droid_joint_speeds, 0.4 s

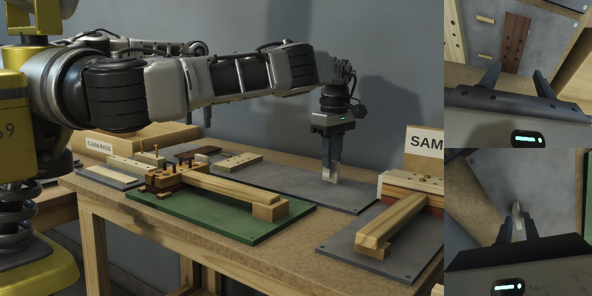R joints 95 22 -108 39 105 -83 -64, 614 -255 923, 0 0 -100, -98 17 0, 25. L joints 100 19 -106 49 -75 87 -151, 598 182 964, 0 0 -100, -1 100 0, 67. Torso joints 388. Base. Camera -303 -725 1220, 72 65 -26, 67 -75 -1

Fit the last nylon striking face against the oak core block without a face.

[-0.01, -0.01, 0.00, -0.03, 0.00, 0.00, -0.02, 1.00, 0.00, 0.00, 0.00, 0.00, 0.00, 0.00, 0.00, 0.39, 0.000, 0.000, 0.000, 0.000]
